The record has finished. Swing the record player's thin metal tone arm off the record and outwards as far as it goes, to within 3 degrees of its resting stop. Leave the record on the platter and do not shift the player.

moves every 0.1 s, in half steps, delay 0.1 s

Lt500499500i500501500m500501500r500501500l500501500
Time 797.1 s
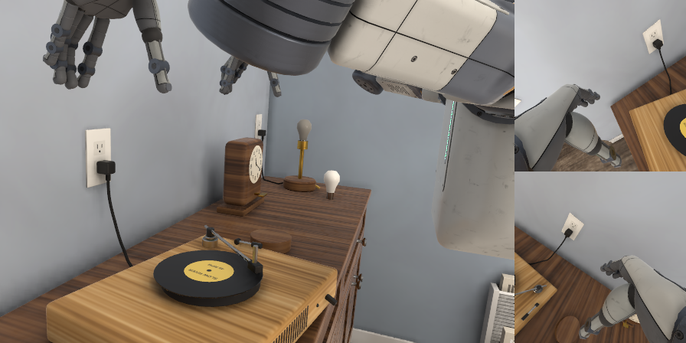C510 R498497469501600500405500533096t515488623i521606624m504606625r487607622l472604602e568482496 L460497374499600500594501467096t515512623i521394624m504394625r487393622l472396602e503482309

L510506507t500489501i500512501m500512500r500512500l500509505
L524514519t500488501i500514501r500512500l500508504
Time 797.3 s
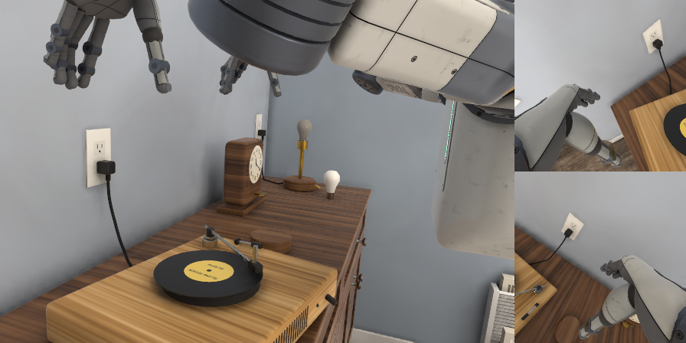C510 R498497469501600500405500533096t515488623i521606624m504606625r487607622l472604602e568482496 L461497374499600500594501467096t515511623i521396625m504395625r487394622l472397603e503482309

L541526533t500486501i500513500m500512500r500512500
L557536544t500487500i500512500m500512500r500512500l501511503
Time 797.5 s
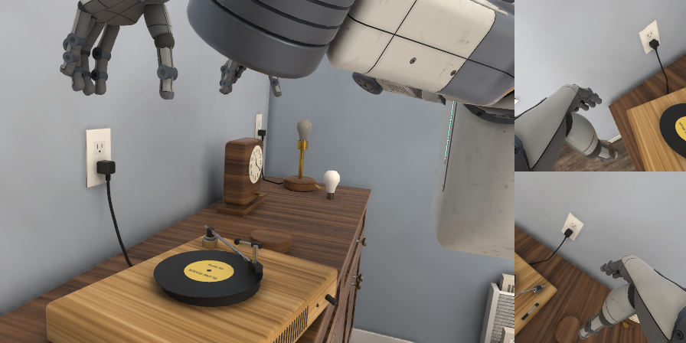C510 R498497469501600500405500533096t515488623i521606624m504606625r487607622l472604602e568482496 L464499377499600501594501467080t515501624i521407625m504405625r488404622l472404607e503482310

L566544549t500488500i500512500m500512500r500512500l500513502
L566548552t500488500i500512500m500512500r500512500l500512501
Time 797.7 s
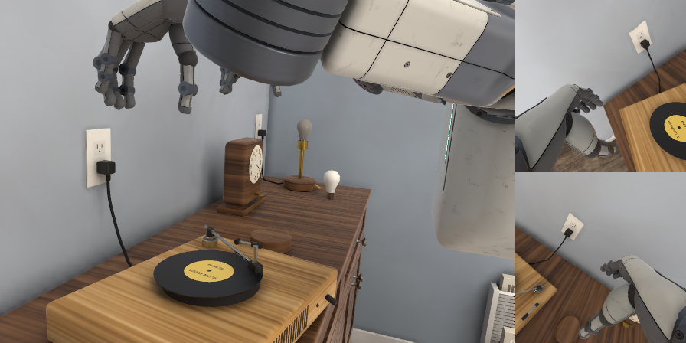C510 R498497469501600500405501533096t515488623i521606624m504606625r487607622l472604602e568482496 L471503382499600501594501466064t515493624i521415625m504412625r488412622l473412610e502484311

L564550551498500499500t500489500i500512500m500512500r500512500l500507499
L566554549t500490500i500505500m500512500r500511500l500508499
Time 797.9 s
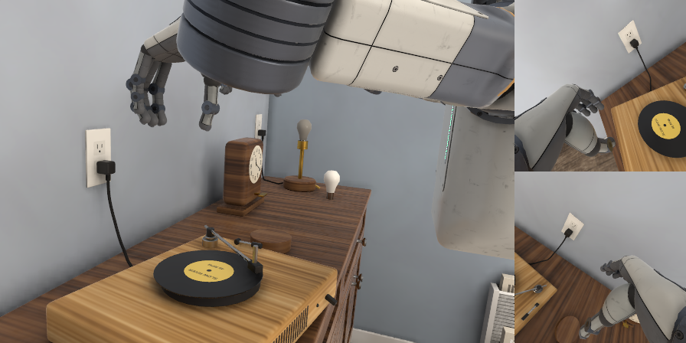C510 R498497469501600500405501533096t515488623i521606624m504606625r487607622l472604602e568482496 L478509388500600501594501466050t515486625i521422625m504420625r488420622l473420610e500485314

L563558550500500500500t500493500i500505500m500505500r500505500l500503500
L559560548t500498500m500504500r500504500l500504500e483504546
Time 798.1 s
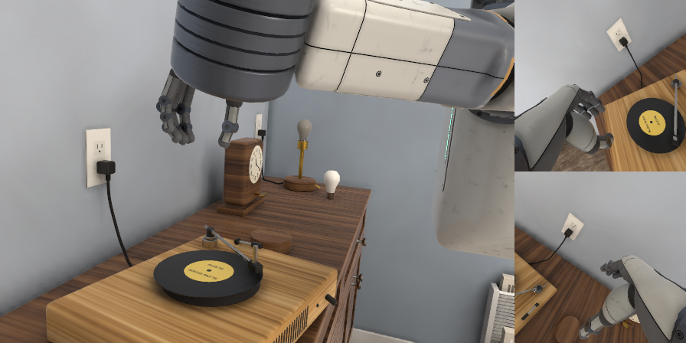C510 R498497469501600500405501533096t515488623i521606624m504606625r487607622l472604602e568482496 L486515393500600500594500466038t515480625i521427625m504427625r488427622l473425609e498487319

L556568545500500500500i500501500m500501500r500502500e484502552
L550570541t500494498i500504499m500503499e486510553
